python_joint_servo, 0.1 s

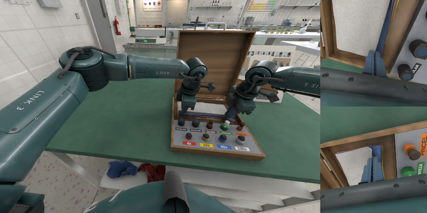R joints 111 54 -111 104 -86 77 -42, 487 -264 844, 15 0 -99, -99 0 -15, 2. L joints 102 0 -101 75 -85 81 163, 493 -66 845, 16 1 -99, -99 2 -16, 2. Torso joints 244. Base. Head 6 40. Camera 114 8 1181, 76 8 -64, 10 -100 0
right.servo_j([1.933, 0.941, -1.944, 1.810, -1.496, 1.347, -0.734])
right.gripper.move(0.002)
left.servo_j([1.782, 0.006, -1.754, 1.313, -1.476, 1.417, 2.844])
left.gripper.move(0.002)
torso.move(0.244)
base.move(0.000, 0.000, 0.000)
head.move(0.098, 0.700)

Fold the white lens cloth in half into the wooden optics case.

right.servo_j([1.940, 0.941, -1.960, 1.816, -1.483, 1.349, -0.734])
right.gripper.move(0.000)
left.servo_j([1.781, 0.012, -1.758, 1.331, -1.471, 1.413, 2.856])
left.gripper.move(0.004)
